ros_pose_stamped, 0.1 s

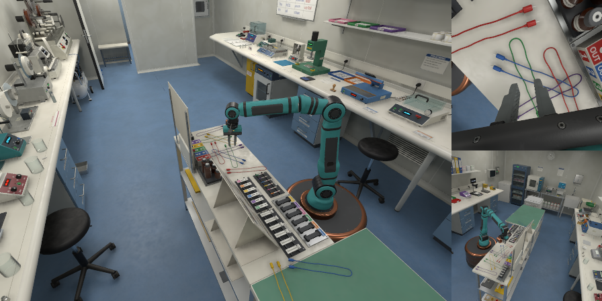R 642 -268 135, 1 3 -100, 96 -28 1, 24. Camera 1104 882 981, -28 -76 -59, -94 35 -1
pose: {position: {x: 0.6422, y: -0.2685, z: 0.1354}, orientation: {x: -0.799, y: -0.601, z: -0.016, w: 0.009}}
gripper: {position: 0.0244}

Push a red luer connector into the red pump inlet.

pose: {position: {x: 0.6563, y: -0.2461, z: 0.1193}, orientation: {x: -0.892, y: -0.448, z: -0.048, w: 0.024}}
